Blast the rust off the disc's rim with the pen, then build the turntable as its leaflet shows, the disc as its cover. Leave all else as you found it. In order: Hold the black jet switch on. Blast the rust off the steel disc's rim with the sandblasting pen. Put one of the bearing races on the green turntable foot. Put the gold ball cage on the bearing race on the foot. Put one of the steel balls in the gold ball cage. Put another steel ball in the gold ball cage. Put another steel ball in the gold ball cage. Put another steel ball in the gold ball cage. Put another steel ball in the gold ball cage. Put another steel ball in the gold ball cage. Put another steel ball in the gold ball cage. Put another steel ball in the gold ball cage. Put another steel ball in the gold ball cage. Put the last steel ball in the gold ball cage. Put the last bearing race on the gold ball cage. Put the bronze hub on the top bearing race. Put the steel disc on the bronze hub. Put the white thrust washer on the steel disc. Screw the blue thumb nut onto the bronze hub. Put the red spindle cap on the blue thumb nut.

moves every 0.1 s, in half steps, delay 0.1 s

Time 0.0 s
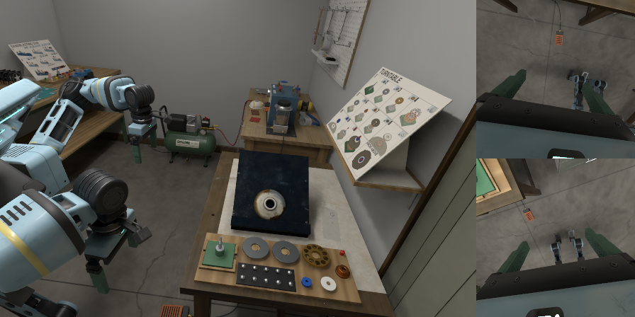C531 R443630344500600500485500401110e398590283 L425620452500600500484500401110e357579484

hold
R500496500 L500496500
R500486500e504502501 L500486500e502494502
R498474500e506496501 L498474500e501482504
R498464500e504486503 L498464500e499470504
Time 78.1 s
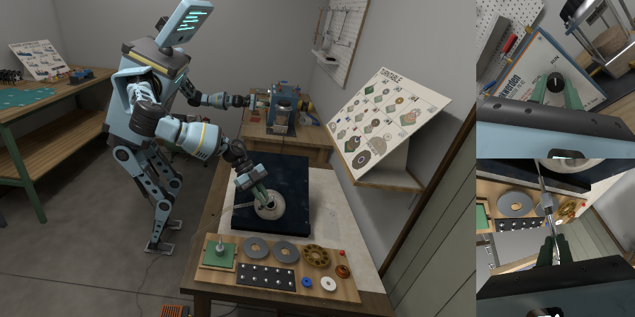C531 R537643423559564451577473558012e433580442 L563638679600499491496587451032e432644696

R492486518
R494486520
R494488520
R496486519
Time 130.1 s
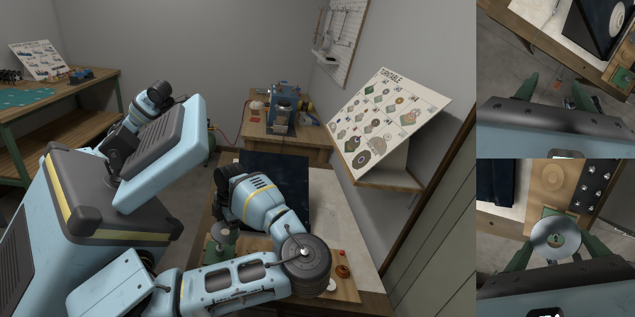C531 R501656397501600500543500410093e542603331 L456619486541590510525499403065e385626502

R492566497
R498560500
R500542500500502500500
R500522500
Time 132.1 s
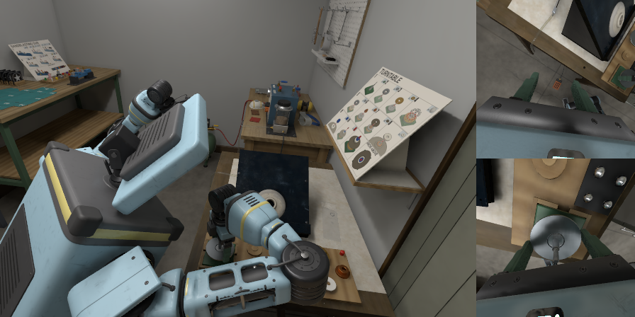C531 R498674396500600500542500409093e544613334 L456619486541591510525499403065e385626502

hold
hold
hold
hold
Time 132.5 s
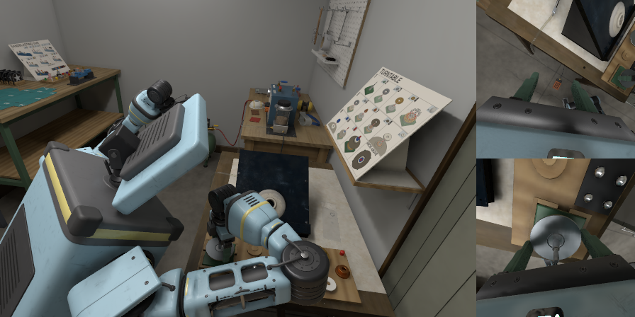C531 R498674396500600500542500409093e543613334 L456619486541591510525499403065e385626502

hold
R500510500e502502500
R500522500e500504502
R500526500
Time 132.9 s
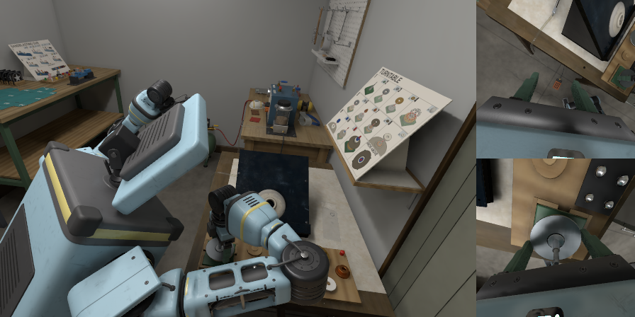C531 R498675397500600500542500409093e544613334 L456619486541590510525499403065e385625502

R500522500500500500512
hold
R500504498
hold
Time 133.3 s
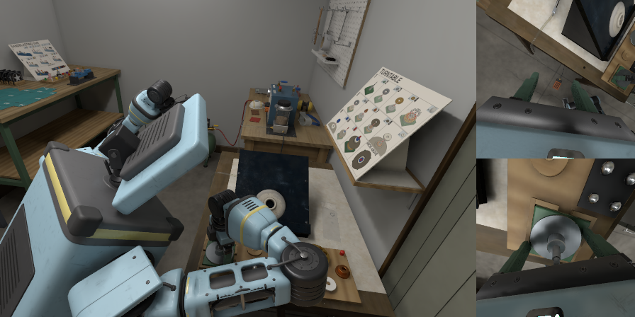C531 R498679397500600500542500409105e544615335 L456619486541590510525499403065e385626502

R500498500
R500482500
R500462500
R500432500
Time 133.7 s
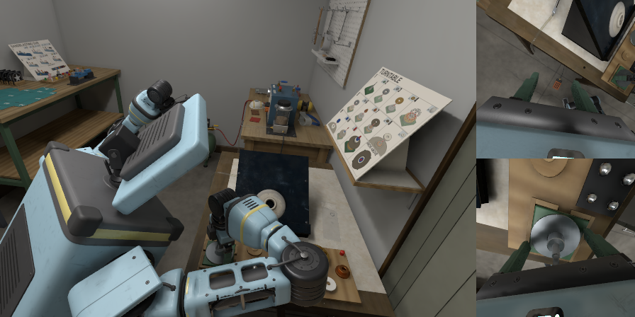C531 R498677396500600500542500409105e544614334 L456619486541591510525499403065e385626502

R502410500
R512414502e492456485
R526432501e494468481
R558466504e502492468
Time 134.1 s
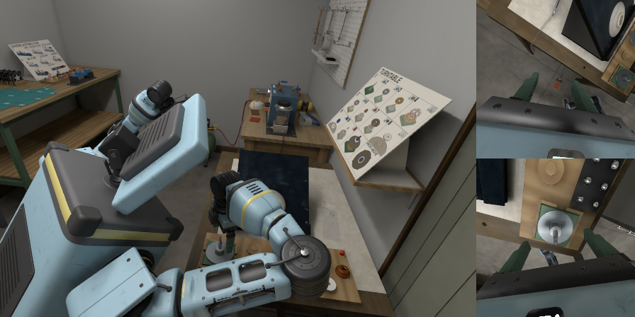C531 R500660397500600500542500409105e542606332 L456619486541590510525499403065e385626502

R588498504
R604516504
R609520502
R609520502
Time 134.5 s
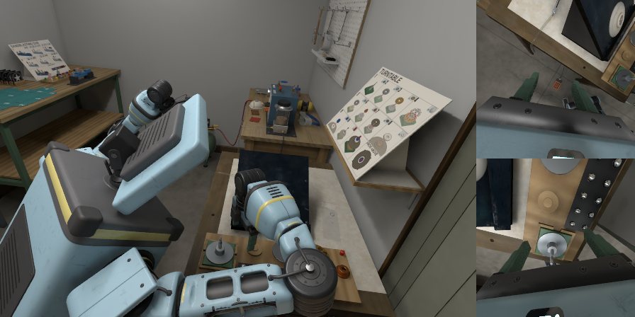C531 R519659397499600500542500409105e543608325 L456619486541591510525499403065e385626502

R608520504e504518486
R608520504e503514494
R608520504e502512498
R608520504e503514506
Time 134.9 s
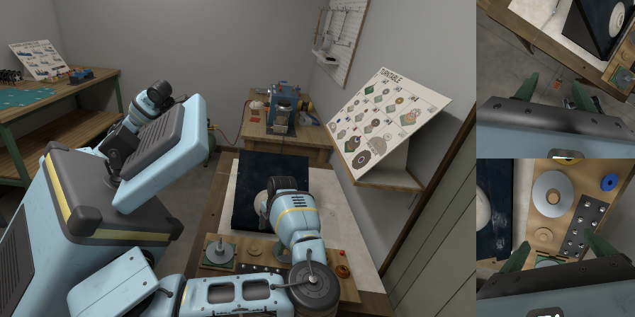C531 R542663398499600500542500409105e544612321 L456619486541590510525499403065e385625502

R608522504500502498503e502514514
R606526504e501514520
R604528506
R594528506
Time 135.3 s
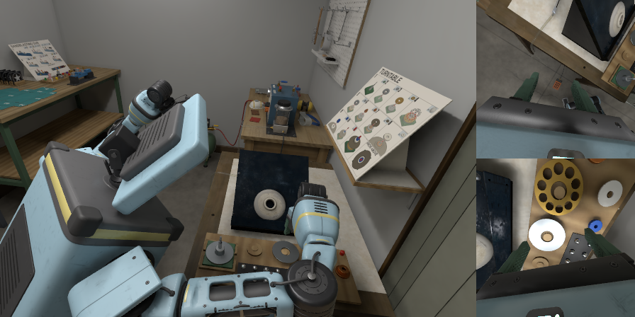C531 R565668399499600500541500409108e545615324 L456619486541591510525499403065e385626502

R580528505
R556520503
R532512502
R514504502
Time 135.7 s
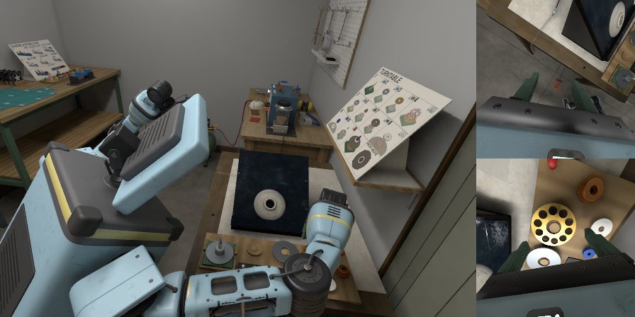C531 R581673400499600500541500409108e545619331 L456619486541591510525499403065e385626502

R504502503
hold
R500500502
hold
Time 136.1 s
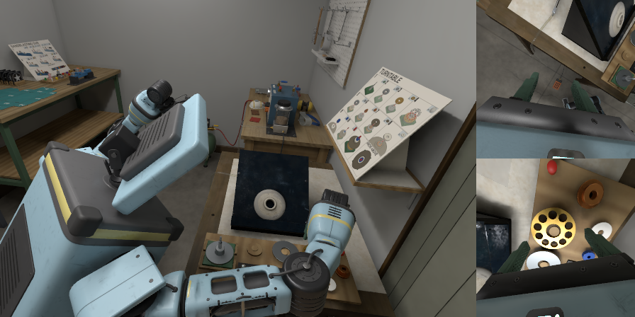C531 R582673400500600500541500409108e545620332 L456619486541590510525499403065e385626502

hold
hold
hold
hold
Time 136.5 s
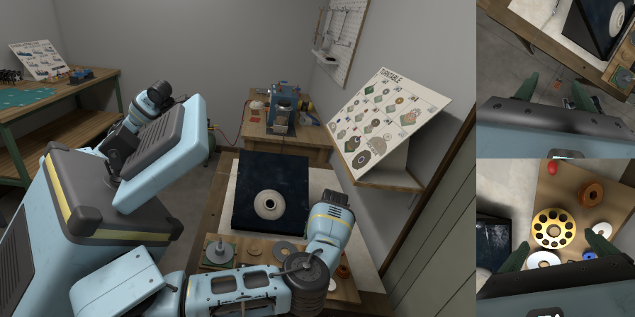C531 R582673400500600500541500409108e545620332 L456619486541590510525499403065e385626502

R500502500
R504508503
R507516505500498500500
R507528507
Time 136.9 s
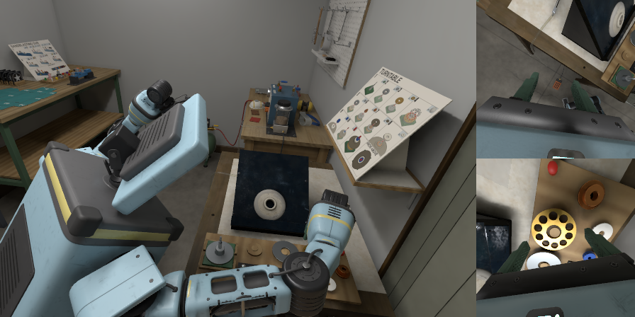C531 R582674400500600500541500409108e545620332 L456619486541590510525499403065e385626502

R505534505
R502530502
R502518502
hold
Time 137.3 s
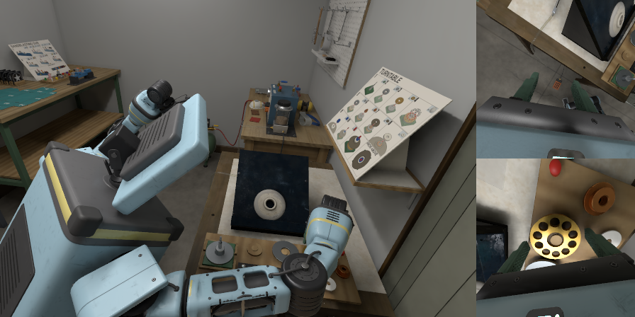C531 R583680401500600500542500409108e545623334 L456619486541591510525499403065e385626502

R500502500
R500500500500500500477
hold
hold
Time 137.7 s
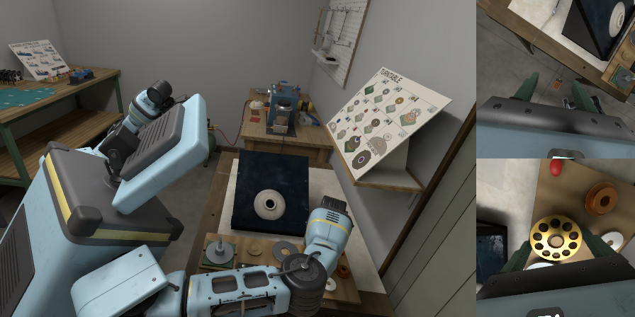C531 R583681401500600500542500409094e545624334 L456619486541590510525499403065e385626502

hold
R498498500
R498484500
R494468499e500480498
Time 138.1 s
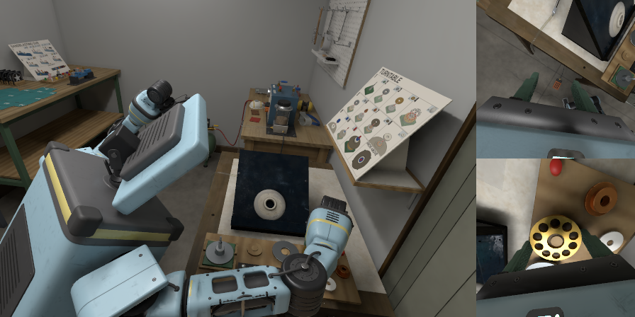C531 R583681401500600500542500409094e545624334 L456619486541591510525499403065e385626502

R470454498500498500500e500470482
R442446496500496500500e502468470
R422446496500494500500e501472462
R410450496500492502500e499476462
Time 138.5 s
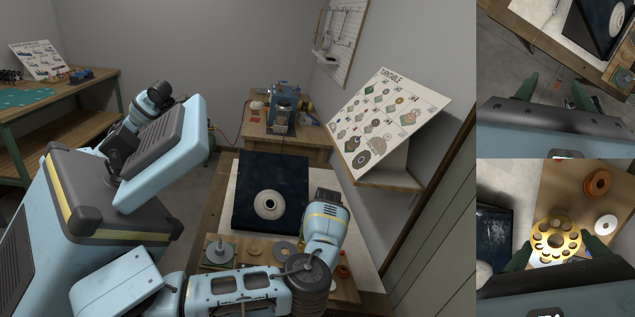C531 R575671401501600500544499410094e545618330 L456619486541590510525499403065e385625502

R404454495500492502500e500478470
R402452495500492502500e497476477
R400454497500492502500e496476483
R400458495500492502500e496476487
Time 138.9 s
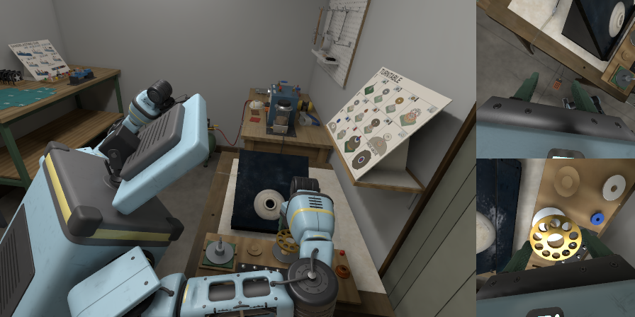C531 R557663400500600500548500413094e545613324 L456619486541591510525499403065e385626502

R398464494500492500500e495476491
R396470494500492500500
R394478496500492502500
R392484496500492502500
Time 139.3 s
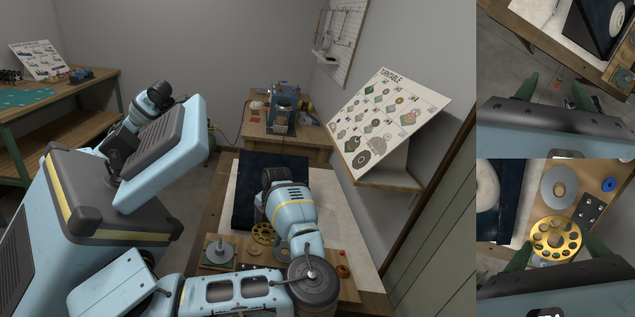C531 R532655398501600500554500416094e544609322 L456619486541591510525499403065e385626502

R392492496500492502500
R394496496500492502500e494482527
R400500497500492500500e494480531
R412504496500494500500e494484533
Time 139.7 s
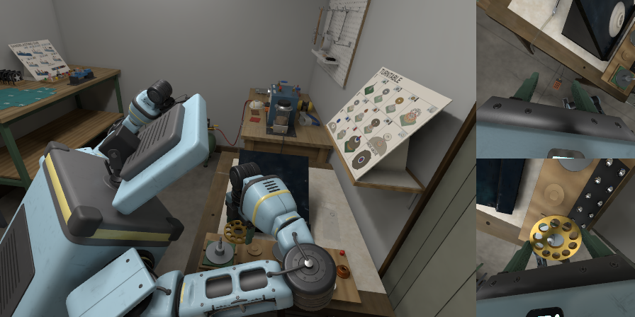C531 R510653397500600500559500419094e543605326 L456619486541591510525499403065e385626502

R440524496500496502500e497498526
R468546498500496502500
R488562500
R496564501
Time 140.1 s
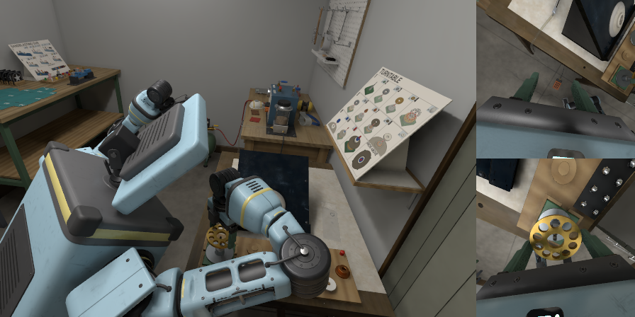C531 R499660396500600500562500421094e542605332 L456619486541591510525499403065e385626502

R498550500500498500500
R500530498
R500514500
hold
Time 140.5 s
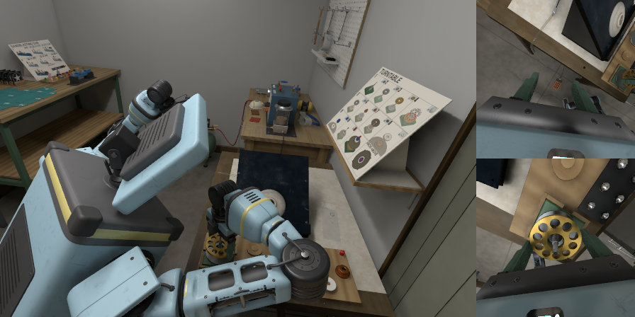C531 R498670396500600500562500422094e543611334 L456619486541591510525499403065e385626502

hold
hold
hold
hold
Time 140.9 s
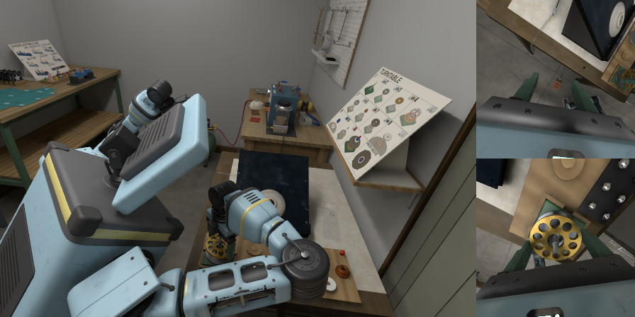C531 R498670396500600500562500422094e543611334 L456619486541590510525499403065e385626502

hold
hold
R500504500
R500510500502502500500
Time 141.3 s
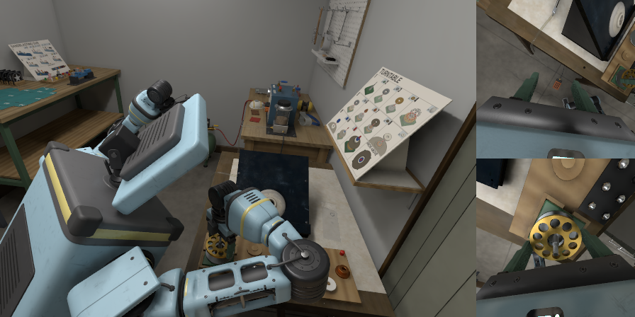C531 R498670396500600500562500422094e543611334 L456619486541590510525499403065e385626502

R500514500
R500512498500500500500
R500508500
R500502500
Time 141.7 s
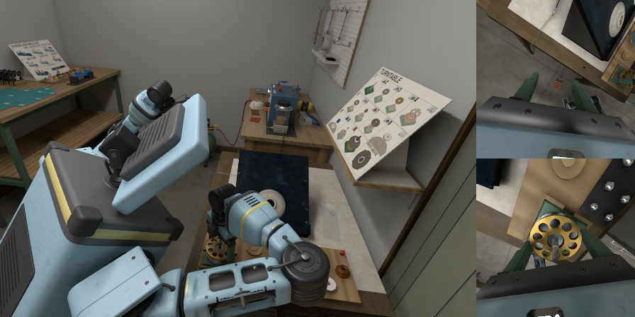C531 R498673396500600500562500421094e544613333 L456619486541591510525499403065e385626502

hold
hold
hold
hold
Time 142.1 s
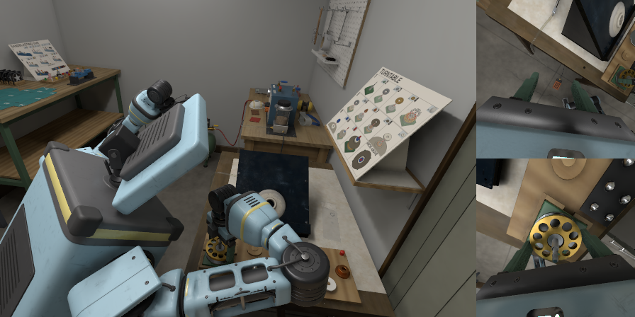C531 R498674396500600500562500421094e544613334 L456619486541590510525499403065e385626502

hold
R500506500
R500516500
R500518500
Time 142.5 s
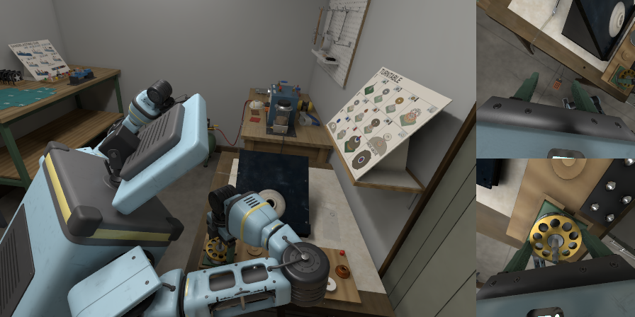C531 R498675396500600500562500421094e544614334 L456619486541590510525499403065e385626502

R500516500500500500510e500500502
R498510500e500500502
hold
R500500500
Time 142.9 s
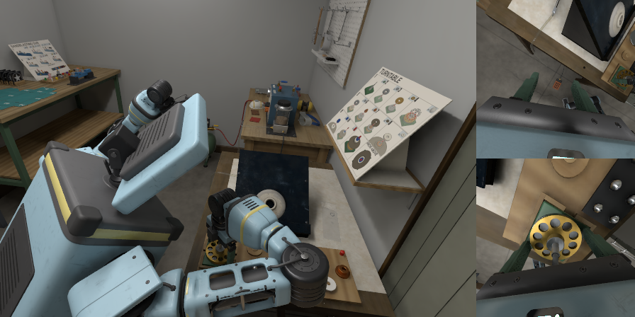C531 R498678396500600500562500421104e544615334 L456619486541590510525499403065e385625502

R502496500
R500484500
R500464500
R500434500
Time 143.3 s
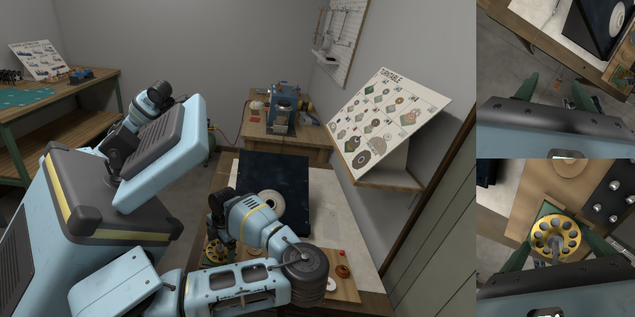C531 R498675396500600500562500421104e544614334 L456619486541591510525499403065e385625502

R502412500500498500493e491450489
R506418497500492500500
R511438493500484500484
R520470489500474500500
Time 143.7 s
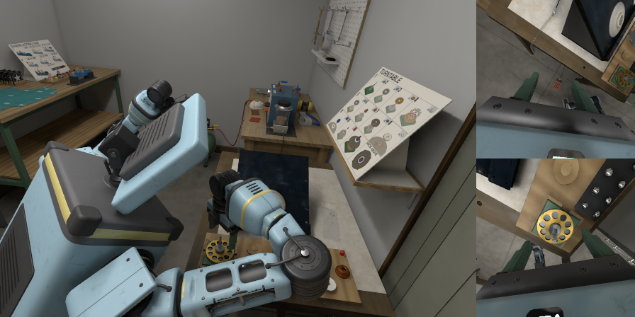C531 R499660396500600500564500423097e542606332 L456619486541590510525499403065e385625502

R526496487500466500487
R526510487500464500500
R526512487500464500486
R526510485500462500500
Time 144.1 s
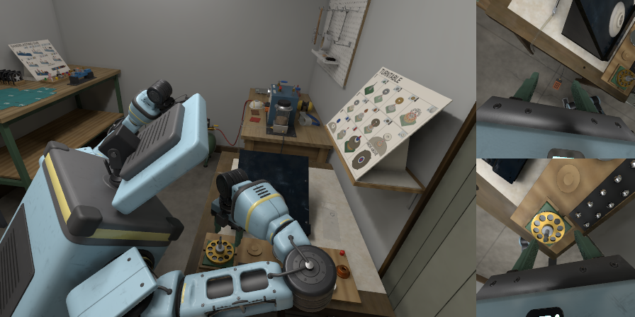C531 R504657393500600501582500442064e543607327 L456619486541590510525499403065e385625502

R526510485500462500487
R526510485500464500500
R526514485500464500487
R530524484500464500500e502516472
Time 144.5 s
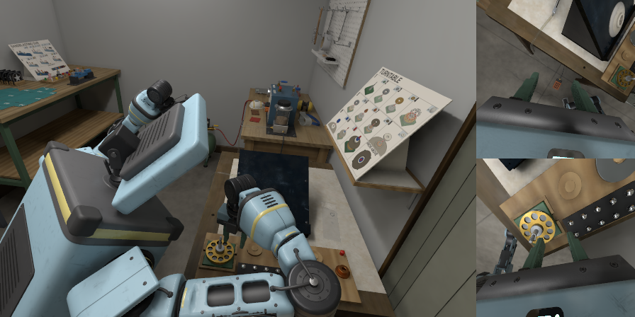C531 R510660390499600500594501467037e544611321 L456619486541590510525499403065e385625502

R533538482500464500496e502520470
R532554484500474498500
R528560486500484498500
R518550488
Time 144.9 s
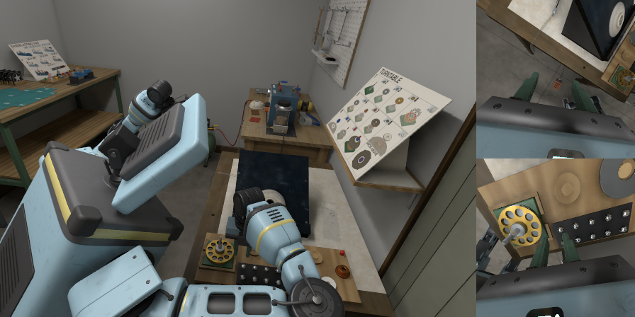C531 R516667387500600500599500487027e545616315 L456619486541590510525499403065e385625502

R511532493
R504514499500500500500
hold
R500500500
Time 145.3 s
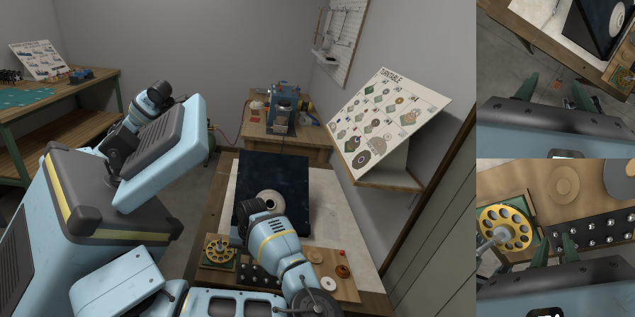C531 R519675386500600500600500491027e545621312 L456619486541590510525499403065e385625502

hold
hold
hold
hold
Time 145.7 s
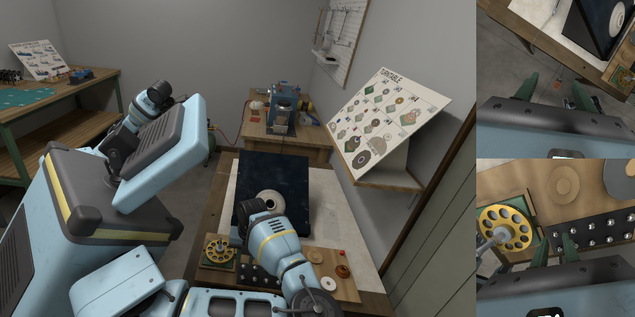C531 R519675386500600500600500490027e545621312 L456619486541590510525499403065e385625502

hold
hold
hold
hold
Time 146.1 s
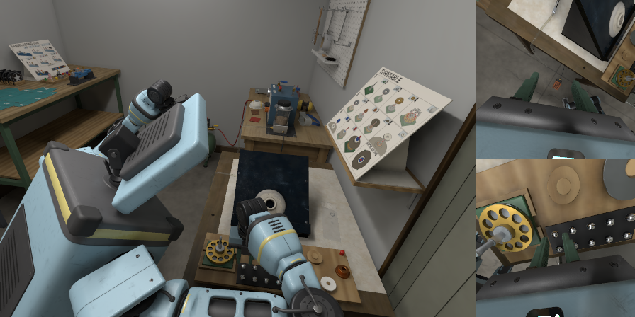C531 R519675386500600500600500490027e545621312 L456619486541590510525499403065e385625502

hold
hold
hold
hold
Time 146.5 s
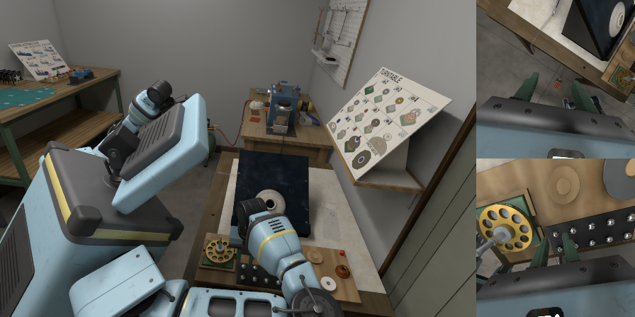C531 R519675386500600500600500490027e545621312 L456619486541590510525499403065e385625502

hold
hold
hold
hold
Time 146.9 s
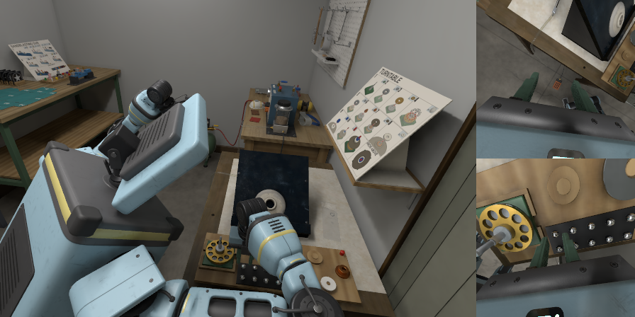C531 R519675386500600500600500490027e545621312 L456619486541590510525499403065e385625502

hold
hold
hold
hold
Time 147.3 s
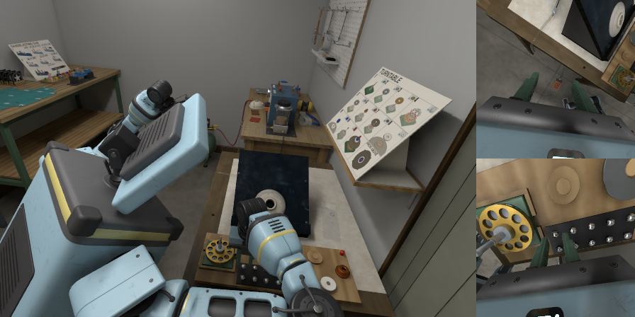C531 R519675386500600500600500490027e545621312 L456619486541590510525499403065e385625502

hold
R500516502
R500530502
R500534502
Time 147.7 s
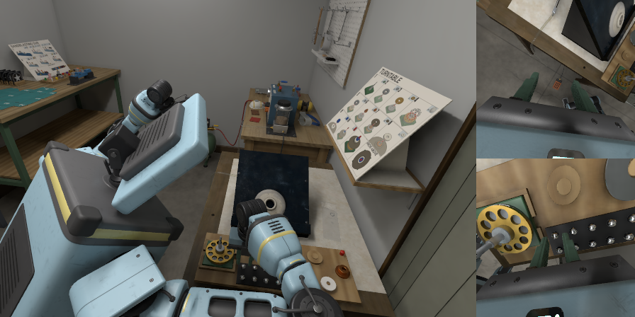C531 R519677386500600500600500490027e545621313 L456619486541590510525499403065e385625502

R498528500
R498516500
hold
hold
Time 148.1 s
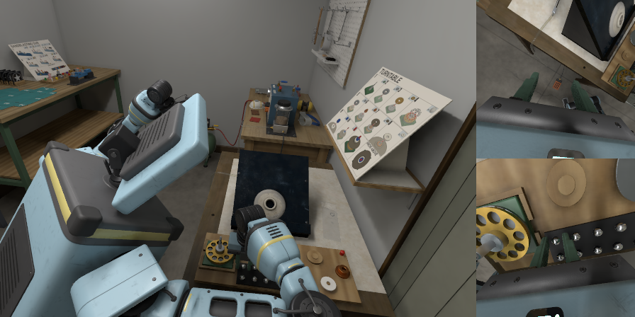C531 R519682386500600500600500490027e545624313 L456619486541590510525499403065e385625502

R500500500498500500486
hold
hold
hold
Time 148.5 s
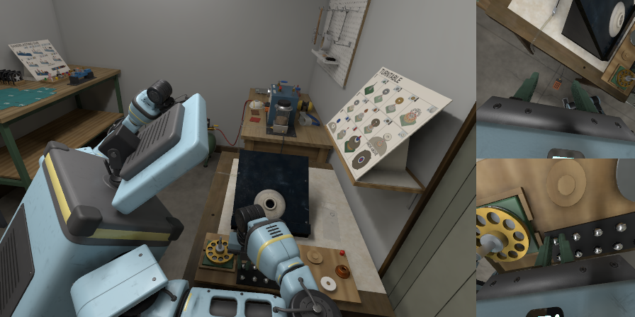C531 R519682386500600499600500490015e545624313 L456619486541590510525499403065e385625502

R500496500
R500484500
R500464502e501478496
R497436506500494500500e497462506
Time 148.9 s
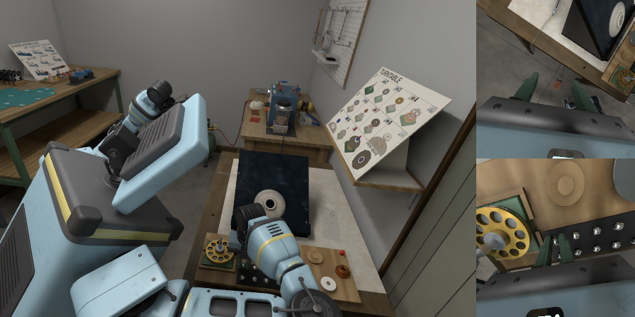C531 R519679386500600499600500490015e545623313 L456619486541590510525499403065e385625502

R492418511500488500500
R483434520500478500500
R474466527500468500500
R469486534500464500500
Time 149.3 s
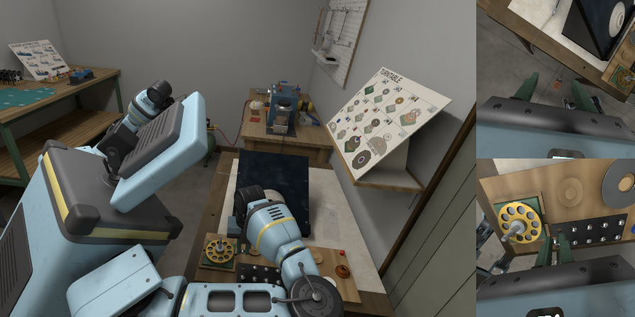C531 R516666389500600500600500503015e545616316 L456619486541590510525499403065e384625502

R469496534500464500500
R469500532500462502500
R471504533500464502500
R476516529502468500500e497500536
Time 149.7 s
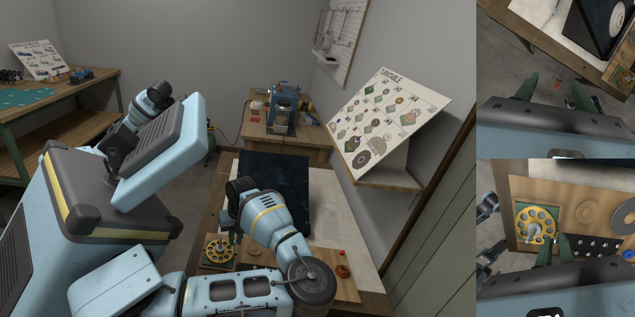C531 R509664396500600499595501530015e545615326 L456619486541591510525499403065e384625502

R481526524502474500500
R488528513500486500500
R496524503
R500516500
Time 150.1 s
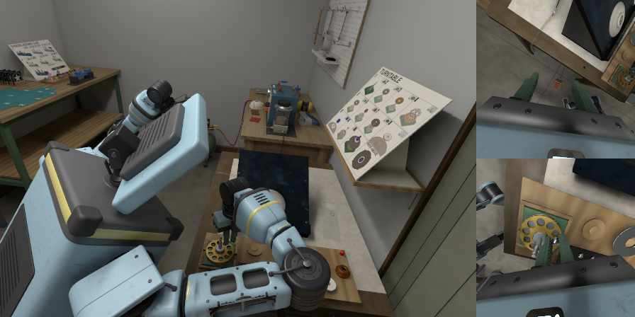C531 R506670400500600500590500544015e544617333 L456619486541591510525499403065e385625502

hold
R500502500
hold
hold
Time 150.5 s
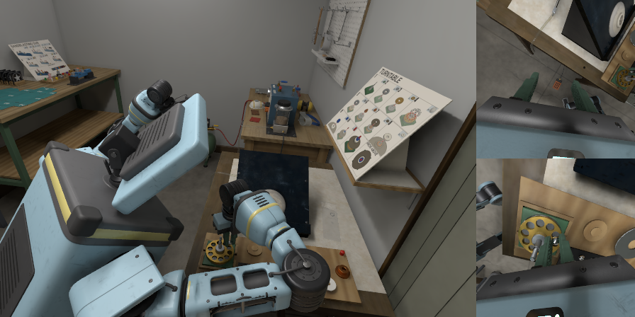C531 R506671400500600500590500544015e544618333 L456619486541590510525499403065e385625502

hold
hold
hold
hold
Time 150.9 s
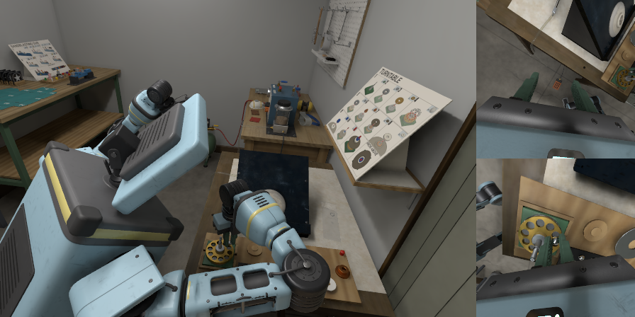C531 R506671400500600500590500544015e544618333 L456619486541590510525499403065e385625502

R502508500
R502518500500498500500
R500524500
R500520500500500500504
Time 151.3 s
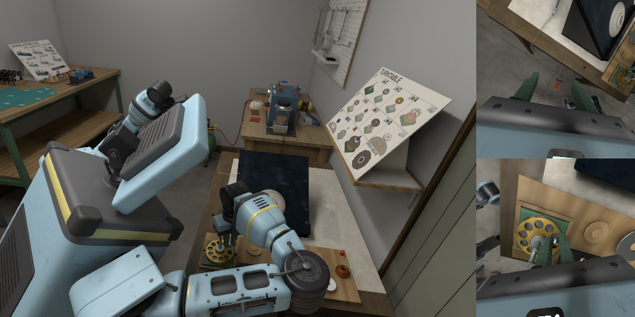C531 R506674400500600500589501545015e544619333 L456619486541590510525499403065e385625502

R500512500
hold
hold
R500498500
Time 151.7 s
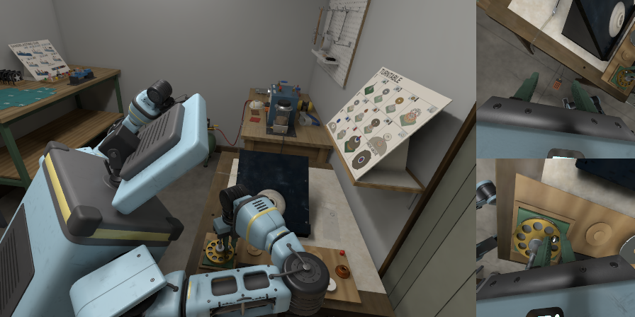C531 R506676400500600500589500545019e545621333 L456619486541590510525499403065e385625502

R500486500
R500466500
R500438500
R500418498
